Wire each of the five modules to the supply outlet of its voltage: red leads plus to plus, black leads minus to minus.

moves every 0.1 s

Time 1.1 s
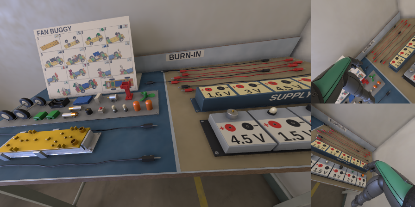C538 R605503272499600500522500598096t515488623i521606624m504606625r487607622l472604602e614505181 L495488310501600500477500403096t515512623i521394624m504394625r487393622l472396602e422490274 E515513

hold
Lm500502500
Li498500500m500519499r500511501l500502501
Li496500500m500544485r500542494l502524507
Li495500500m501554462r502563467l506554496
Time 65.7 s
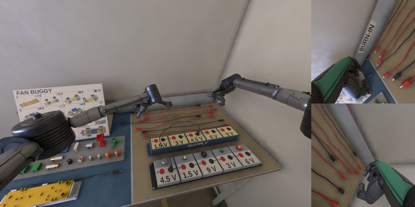C536 R598609396543590498477513597012t517528606i518566608m506544574r490540566l479539560e593545292 L473608366454588488516495401011t518471606i517433607m506457574r490460566l478461559e432563295 E500531

R500524499 L495528498494503493500t500498499i501504499m500500499r500500499
R500546499 L496546499495502494500t501493497i502509497m500500497r500500497l501500498
R500546501 L497545501497501496500t500499500i500502500m500499500r500499500l501500500
R500538500 L499537500499501497500t500504502i499497502m500500502r500500502e501512496
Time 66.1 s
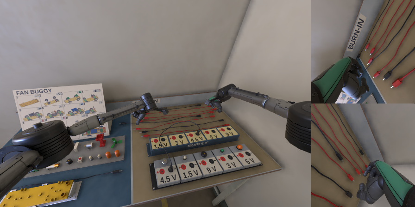C536 R598625395543590497477514596012t517528606i518566608m506544574r490540566l479539560e590552293 L472625365460590483513488402006t518468605i518437606m506456573r490460565l479461558e430569293 E500531

R501530499 L500530499m500500502r500500502e501508497
R501523499 L499523499500501499500t500503501m500500501l500500501
R500518500 L500519499
R500511500 L500511500
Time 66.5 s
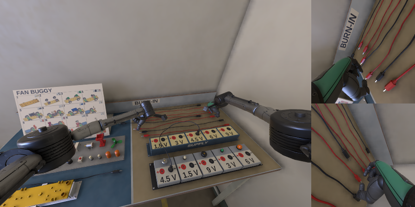C536 R599634395543590498477513596012t517528606i518566608m506544574r490540566l479539560e584559294 L472634365461591483512487402012t518472606i517434608m506456574r490460566l479461560e431572292 E500531

hold
hold
hold
hold
L499500500
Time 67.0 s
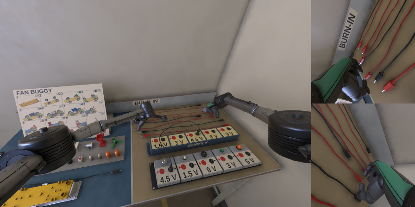C536 R598635395543590498477513596012t517528606i518566608m506544574r490540566l479539560e584559294 L472634365461591484512487402012t518472606i517434608m506456574r490460566l479461560e431573292 E500531

hold
hold
hold
R501501501504500501500 L499504500504498500500
R501504502508499502500 L497509500508496501500
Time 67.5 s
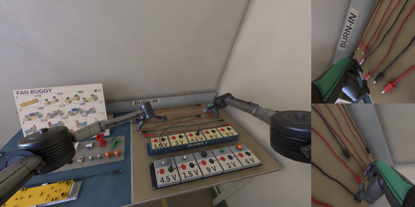C536 R599635396542591501477510597012t517528606i518566608m506544574r490540566l479539560e585559294 L472636365461591486514491401012t518472606i517434608m506456574r490460566l479461560e431573291 E500531

R501508500510499503500 L497512500510496501500
R500510498508500502500 L499510501508498501500
R500508496505500501500e509497496 L499508504505500501500
R500504495 L499503508
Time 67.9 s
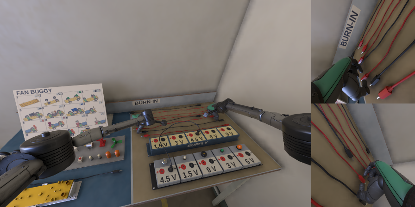C536 R599639396540591510476500597012t517528606i518566608m506544574r490540566l479539560e591559291 L471639367460591494516500401012t518472606i517434608m506456574r490460566l479461560e431576290 E500531

R501500495498500500500 L498501509498500500500
R500501497495500499500 L500500507495500499500
R500501502492500498500 L500501502492500498500
R498502504490500498500 L500501498490500498500
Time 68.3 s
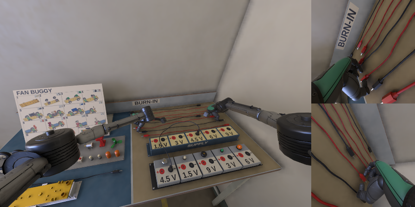C536 R599639395541591503477508597012t517528606i518566608m506544574r490540566l479539560e588560292 L471640368461591486516492402012t518472606i517434608m506456574r490460566l479461560e434575291 E500531

R496502503492500499500 L500502497493500499500
R496503500 L502502498
L501502499
hold
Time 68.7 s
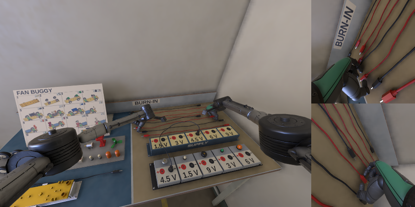C536 R598640395542591498477513596012t517528606i518567608m506544574r490540566l479539560e580563295 L471640368462591482516488402012t518472606i517434608m506456574r490460566l479461560e436575292 E500531

L501502499499500500500
Ri500499500
hold
Rt500503500i500497500 Lt500497500i500503500
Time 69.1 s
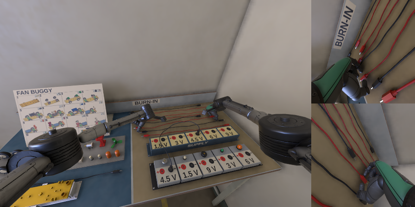C536 R598640395542591498477513596012t517528606i517566608m506544574r490540566l479539560e580563295 L471640368462591482516487402012t518472606i517434608m506456574r490460566l479461560e436575292 E500531

Rt500505500i500495500 Lt500495500i501505500
Ri501495500
Ri501495500 Li501505500
Ri501495500 Li501505500
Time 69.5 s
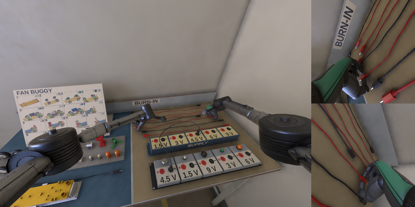C536 R598640395542591498477513596005t517533606i518561608m506544574r490540566l479539560e580563295 L471640368462591482516487402006t518468606i518437608m506456574r490460566l479461560e436575292 E500531

Rt500501500i500495500 Lt500499500i501505500
Rt500502500i500495500 Lt500498500i500505500
Rt500503500i500495500 Lt500497500i500505500
Rt500499500i500499500 Lt500502500i500505500
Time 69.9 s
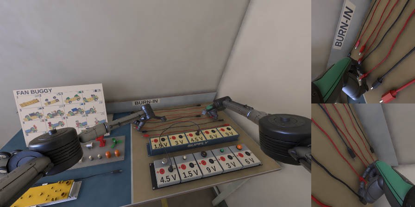C536 R598640395542591498477513596002t517534607i518558609m506544574r490540566l479539560e580563295 L471640368462591482516487402002t517466607i518442608m506456574r490460566l479461560e436575292 E500531

Rt501502498i501497497m500500499r500500499l500500499 Li500503500
Rt501503498m500500497r500500497l500500497 L500502499t501498498i501503498m500500499r500500499l500500499
Rt501504498i501496498 Lt501495498i501503497m500500497r500500497l500500498
R500499500t500505498m500500497r500500497l501500497 Li501504497l500500497
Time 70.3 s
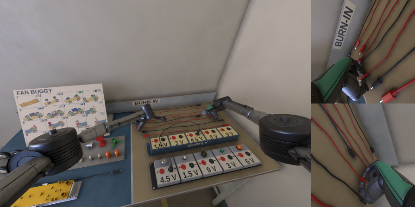C536 R598640395542591498477513596002t518534606i519557607m506544571r490540563l478539557e580563295 L471640368462591482516487402002t518467606i519443608m506456572r490460564l479461558e436575292 E500531

Ri500495498m500500497r500500497 L500501499t500495498i501505497m500500497r500500497
Rt500504498i500496498m500500497r500500497l501501498 Lt500495498i501506498m500500497r500500497l501499498
Rt500503499i500497499m500500497l500501498 L500500500t500494497i501506497m500500497r500500497l501499498
R500499500500500499500m500500497r499501498l500501498 L500500500500500501500t500493497i501507497m500500497r500500497l501499498
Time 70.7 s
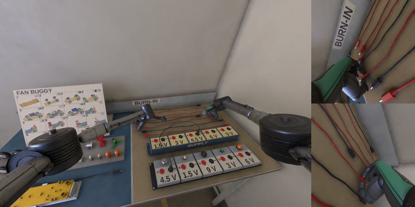C536 R598640395542591498477513596002t517534606i518557608m507544567r491540560l479540554e580563295 L471640368462591482516487402002t518466606i519443608m506456569r490460561l479460555e436575292 E500531

R499499500502499493500 L500500500500501506500m500500497r500500497l500500498
R498500500504498486500l500501499 L501500500500502512500t500496498i500504498m500500497l500500498
R498502499506497483500r500501499 L502501500500502516500m500500497r499499498
R499502498507498483500t501504498i501496498m500501499l500500499 L502501500501502517500m500499498l500499499
